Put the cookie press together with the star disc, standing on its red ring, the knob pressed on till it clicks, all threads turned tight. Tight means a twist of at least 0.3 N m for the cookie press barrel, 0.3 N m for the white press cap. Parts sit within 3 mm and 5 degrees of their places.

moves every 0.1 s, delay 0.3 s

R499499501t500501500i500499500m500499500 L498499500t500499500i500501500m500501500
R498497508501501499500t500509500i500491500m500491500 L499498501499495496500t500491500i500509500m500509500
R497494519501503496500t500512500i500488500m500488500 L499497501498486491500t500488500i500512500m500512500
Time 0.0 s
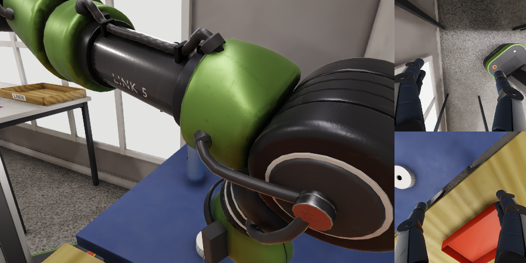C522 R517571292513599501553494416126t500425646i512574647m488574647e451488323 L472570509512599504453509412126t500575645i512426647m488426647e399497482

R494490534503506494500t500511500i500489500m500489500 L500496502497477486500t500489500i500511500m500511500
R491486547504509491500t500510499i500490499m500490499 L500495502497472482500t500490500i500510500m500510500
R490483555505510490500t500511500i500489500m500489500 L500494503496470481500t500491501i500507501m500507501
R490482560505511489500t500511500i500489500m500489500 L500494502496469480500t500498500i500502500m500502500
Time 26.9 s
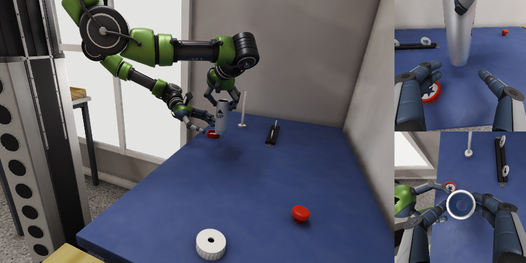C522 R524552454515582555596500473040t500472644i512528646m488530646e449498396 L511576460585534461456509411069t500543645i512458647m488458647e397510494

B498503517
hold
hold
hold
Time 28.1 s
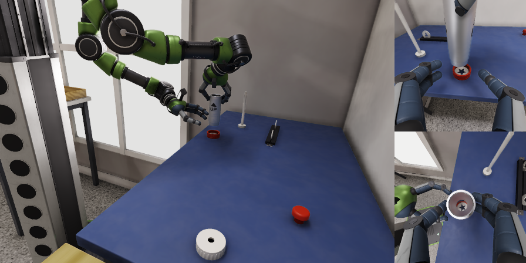C522 R520554471510582556599500483040t500472644i512528646m488530646e452498406 L508578475589534470465509407069t500543645i512458647m488458647e392510498

R499513499 L522519490
R498510499 L519512493
R498508499 L514508495t500496500i500504500m500504500
R498505499 L508504497t500488500i500512500m500512500
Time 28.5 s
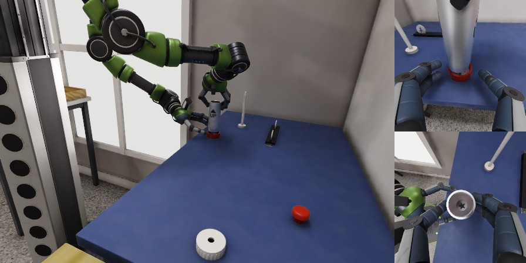C522 R520560470510584554599498483040t500472644i512528646m488530646e452498406 L515586472589534470465509407069t500543645i512458647m488458647e405511499

Lt500488500i500512500m500512500
Lt500488500i500512500m500512500
Lt500498499i500501499m500502499
Lt500492498i500504499m500507499
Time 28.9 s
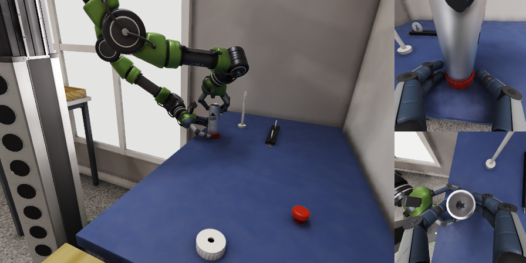C522 R520562470511584554599498483040t500472644i512528646m488530646e452497406 L519588470589534470465509407052t500535646i512466647m488466647e410511500

Lt500485496i500509498m500512497
Lt500484496i500511498m500513497
R499500500500502500500 Lt500482495i500513497m500516496
R498500500500514500500 L499499499500497499500t500483496i500513497m500516497
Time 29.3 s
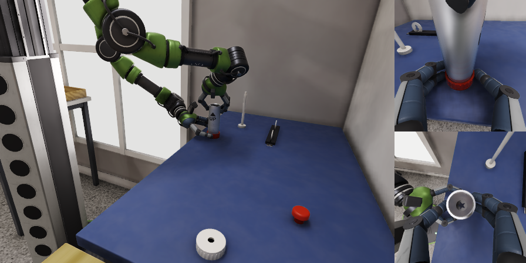C522 R520563470511584554599498483040t500472644i512528646m488530646e452497406 L519589470589534470465509407048t500532645i512468646m488466647e411511500

R498500501500528500500 L499499498500494499500
R496501501500544500500 L498499498500490500500
R496501502500555500500 L497499498500488500500
R496501502501562500500 L498499498500486500500
R497501503501564499500 L498499498500486499500
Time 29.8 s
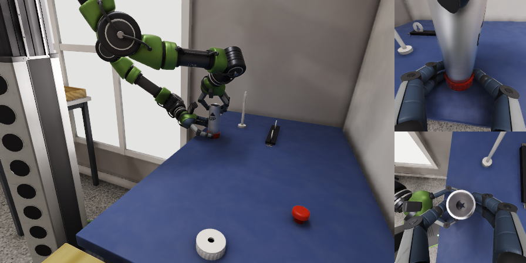C522 R520563470520584551594498466040t500472644i512528646m488530646e443502404 L519589470590534473469509406047t500532645i512468647m488467646e409511500

R498501503501562499500 L499499498500486500500
R499501503501559499500 L499499498500487500500
R499501503501555499500 L499499499500488500500
R499501503501552499500 L499499499500488500500
